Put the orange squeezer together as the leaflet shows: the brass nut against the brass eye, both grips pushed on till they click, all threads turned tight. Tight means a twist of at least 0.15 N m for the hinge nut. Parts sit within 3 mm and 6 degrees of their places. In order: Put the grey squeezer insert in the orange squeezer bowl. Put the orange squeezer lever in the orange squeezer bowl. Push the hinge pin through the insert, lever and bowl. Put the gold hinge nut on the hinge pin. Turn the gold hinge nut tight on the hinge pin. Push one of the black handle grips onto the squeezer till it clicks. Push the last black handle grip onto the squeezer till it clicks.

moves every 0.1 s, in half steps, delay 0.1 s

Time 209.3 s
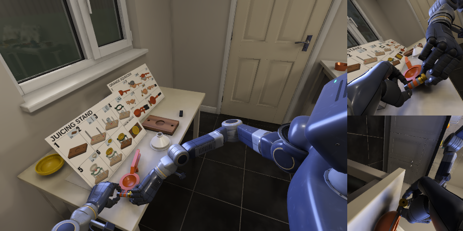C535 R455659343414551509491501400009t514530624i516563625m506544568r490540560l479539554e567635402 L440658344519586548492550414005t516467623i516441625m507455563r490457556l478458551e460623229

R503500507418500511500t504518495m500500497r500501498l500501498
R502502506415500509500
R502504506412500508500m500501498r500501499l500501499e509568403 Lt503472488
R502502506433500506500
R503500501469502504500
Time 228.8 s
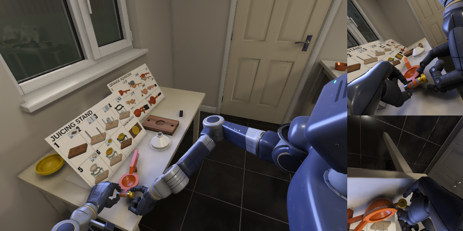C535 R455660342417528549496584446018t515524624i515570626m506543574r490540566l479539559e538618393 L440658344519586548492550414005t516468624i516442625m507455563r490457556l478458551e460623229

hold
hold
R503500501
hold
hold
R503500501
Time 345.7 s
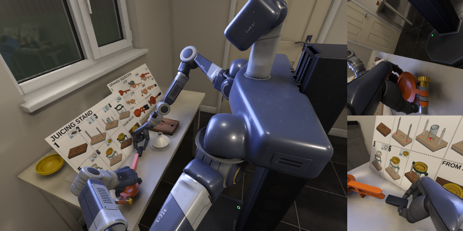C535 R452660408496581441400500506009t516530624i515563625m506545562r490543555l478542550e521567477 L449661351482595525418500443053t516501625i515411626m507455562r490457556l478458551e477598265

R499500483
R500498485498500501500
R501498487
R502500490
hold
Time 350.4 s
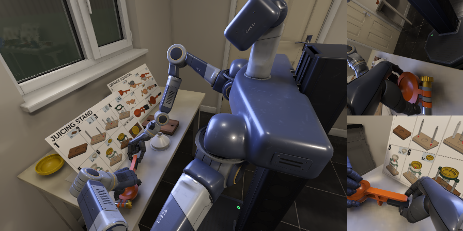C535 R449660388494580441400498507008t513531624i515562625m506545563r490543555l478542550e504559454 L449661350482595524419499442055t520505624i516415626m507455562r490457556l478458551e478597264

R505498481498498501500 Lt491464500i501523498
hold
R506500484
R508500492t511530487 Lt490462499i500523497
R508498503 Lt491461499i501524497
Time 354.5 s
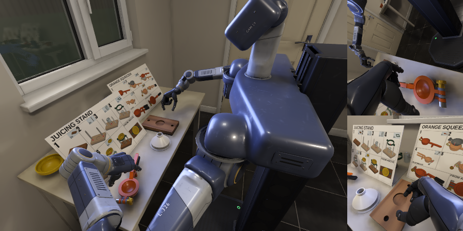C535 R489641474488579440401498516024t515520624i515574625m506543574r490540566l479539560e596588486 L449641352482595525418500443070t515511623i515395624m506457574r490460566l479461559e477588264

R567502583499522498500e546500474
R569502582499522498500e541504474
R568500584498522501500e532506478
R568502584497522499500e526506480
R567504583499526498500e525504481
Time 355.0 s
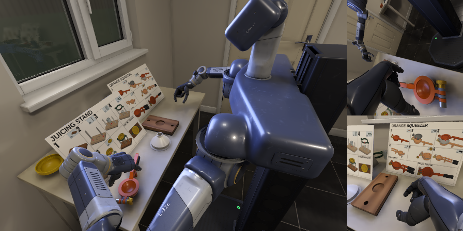C535 R507642498476579443407499537024t515520624i515574625m506543574r490540566l479539560e609589479 L449641352482595525418500443070t515511623i515395624m506457574r490460566l479461559e477588264

R565504583499528498500e518502486
R565506583499530498500e516500487
R563508584499532498500e512504488
R561510585499536498500e510504492
R561512585499540498500e507502495
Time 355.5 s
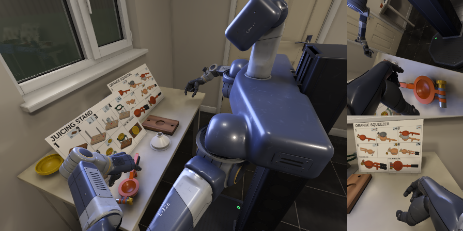C535 R523643520464578449419501559024t515520624i515574625m506543574r490540566l479539560e614591474 L449641352482595525418500443070t515511623i515395624m506457574r490460566l479461559e477588264

R561512585497542499500e505502496
R560510586497542499500e497502503
R560512586499540498500e496502502
R559512584499540498500e490502508
R557512578498540496500e488502512
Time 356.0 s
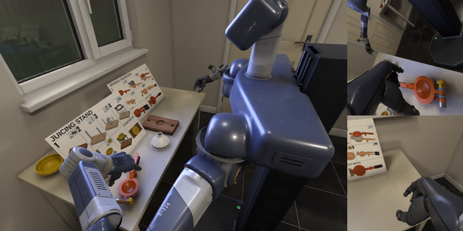C535 R541647547447578466450503586024t515520624i515574625m506543574r490540566l479539560e615591474 L449641352482595525418500443070t515511623i515395624m506457574r490460566l479461559e477588264

R552510572498536496500e486500512
R538508554499528498500e487502510
R523502534500518500500e492500506
R512500514502508499500
hold
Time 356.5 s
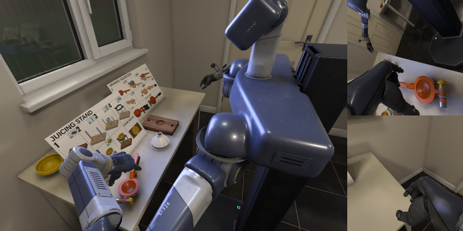C535 R552650565440578481477506597024t515520624i515574625m506543574r490540566l479539560e611592477 L449641352482595525418500443070t515511623i515395624m506457574r490460566l479461559e477588264

hold
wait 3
L501500497
L500500496
hold
hold
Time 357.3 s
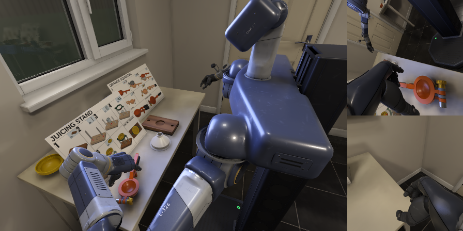C535 R553650566441579482478505597024t515520624i515574625m506543574r490540566l479539560e611592477 L449641352482595525418500443070t515511623i515395624m506457574r490460566l479461559e477588264

hold
B499499501
B497495504
R501498497 B495490509
B492485515
R503500501 B489479520
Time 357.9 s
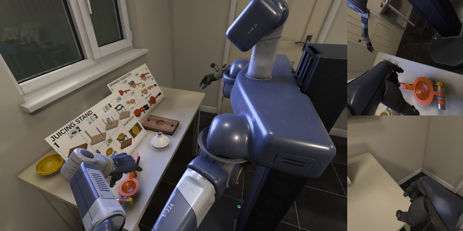C535 R551650567441579482477505597024t515520624i515574625m506543574r490540566l479539560e612592479 L451641351482595525419500441070t515511623i515395624m506457574r490460566l479461559e480588264

B487474524
B485469528
B482465533
B480461537
B478456540
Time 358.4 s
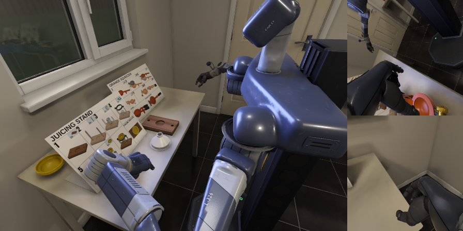C535 R544650576443579476467505594024t515520624i515574625m506543574r490540566l479539560e612592495 L465641352480595523425500434070t515511623i515395624m506457574r490460566l479461559e503588268

B477452544
B475449548
B474446551
B472443553
B471440555
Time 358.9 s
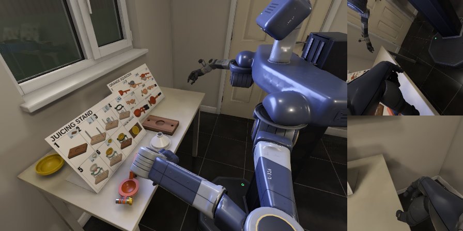C535 R528650590448579466451505587024t515520624i515574625m506543574r490540566l479539560e610592522 L490641356476595519438500422070t515511623i515395624m506457574r490460566l479461559e542588280

B471438557
B470437558
B470436559
B469435560
B469434560
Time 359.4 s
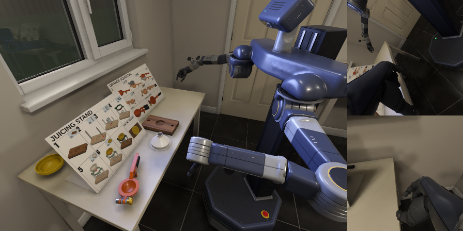C535 R505650604457579456433505574024t515520624i515574625m506543574r490540566l479539560e600592556 L520641367472595514457500410070t515511623i515395624m506457574r490460566l479461559e587588304

B469435560
B470436559
B470437558
B471438557
B472441555
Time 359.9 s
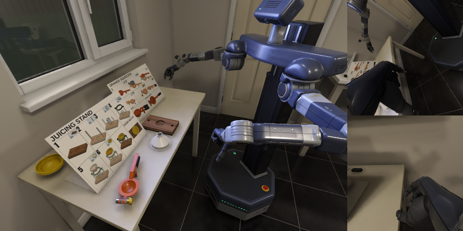C535 R478650613468579447418505557024t515520624i515574625m506543574r490540566l479539560e582592588 L547641386470595507479500402070t515511623i515395624m506457574r490460566l479461559e627588340

B473443552
B474446550
B475449547
B477453544
B479457540
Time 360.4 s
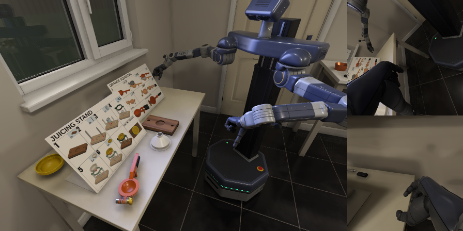C535 R454650616480579442408505539024t515520624i515574625m506543574r490540566l479539560e560592611 L567641407469595500498500400070t515511623i515395624m506457574r490460566l479461559e654588377

B481461536
B482466532
B485471528
B487475524
B490480519
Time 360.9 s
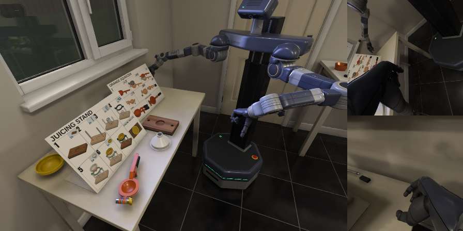C535 R437650615488578439404505526024t515520624i515574625m506543574r490540566l479539560e544592624 L577641423469595496512500401070t515511623i515395624m506457574r490460566l479461559e668588405

B492485514
B495491509
hold
hold
hold
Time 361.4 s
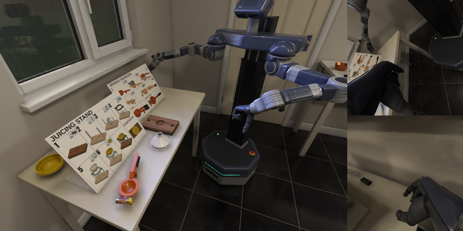C535 R432650614491578439403505522024t515520624i515574625m506543574r490540566l479539560e537592628 L581641428469595495517500401070t515511623i515395624m506457574r490460566l479461559e672588415

hold
hold
hold
hold
hold
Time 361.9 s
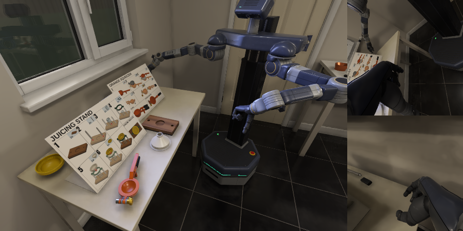C535 R432650613490579439403505522024t515520624i515574625m506543574r490540566l479539560e537592628 L581641428470595495517500401070t515511623i515395624m506457574r490460566l479461559e672588415

R494504490
R483510479500502500500
R468520464500504500500
R457528453500506500500
R453530446500506500500e450510469
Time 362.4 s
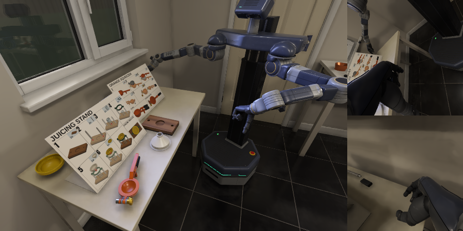C535 R428652609490579439403505523024t515520624i515574625m506543574r490540566l479539560e534594626 L581641428469595495517500401070t515511623i515395624m506457574r490460566l479461559e672588415

R453528444500506500500
R457522444
R463518444500504500500
R468512444
R474510444
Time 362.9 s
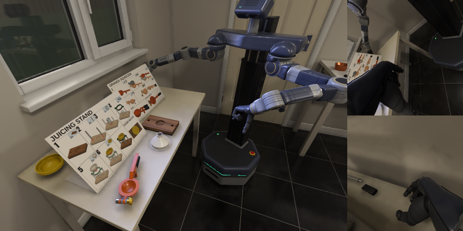C535 R415660593488578439404506527024t515520624i515574625m506543574r490540566l479539560e521597616 L581641428470595495517500401070t515511623i515395624m506457574r490460566l479461559e672588415

R474506444
R476506447e466496466
R482504456
R486502467501500502500
R493500483
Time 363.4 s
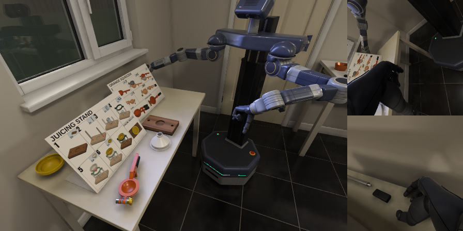C535 R407663579487578439404506528024t515520624i515574625m506543574r490540566l479539560e513597608 L581641428470595495517500401070t515511623i515395624m506457574r490460566l479461559e672588415

hold
hold
hold
R497500488
R493502473
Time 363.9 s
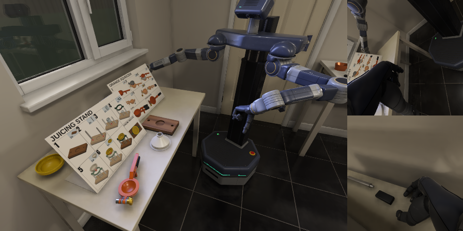C535 R406663576487578439404505528024t515520624i515574625m506543574r490540566l479539560e512598607 L581641428469595495517500401070t515511623i515395624m506457574r490460566l479461559e672588415

R489504463
R487506464
R490508470
R494510476
R496508486
